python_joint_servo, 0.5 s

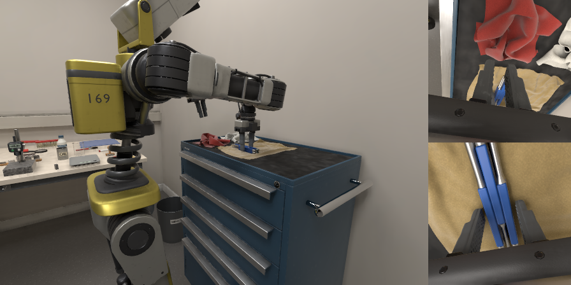R joints 82 4 -88 65 -98 88 -29, 500 24 414, 0 0 -100, 100 1 0, 42. L joints 124 66 -115 118 -77 76 -37, 410 248 547, 19 -16 -97, 98 8 18, 16. Torso joints 484. Base. Camera -117 -626 614, 55 81 -20, 83 -56 0
right.servo_j([1.437, 0.062, -1.530, 1.142, -1.707, 1.542, -0.501])
right.gripper.move(0.042)
left.servo_j([2.173, 1.154, -1.998, 2.062, -1.340, 1.329, -0.641])
left.gripper.move(0.016)
torso.move(0.484)
base.move(0.000, 0.000, 0.000)

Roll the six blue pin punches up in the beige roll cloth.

right.servo_j([1.485, 0.065, -1.503, 1.154, -1.675, 1.590, -0.495])
